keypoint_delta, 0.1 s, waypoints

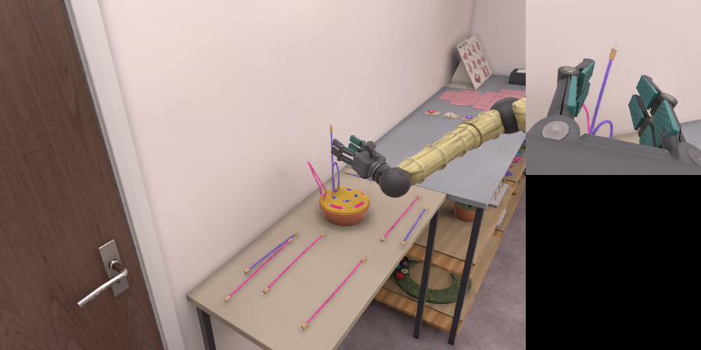R 226 562 1200, -46 -14 87, 87 9 48, 60. Base. Camera 847, -4 48 88, 100 8 0

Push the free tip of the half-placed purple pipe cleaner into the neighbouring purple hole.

R500512519502475485458477479 B500500500
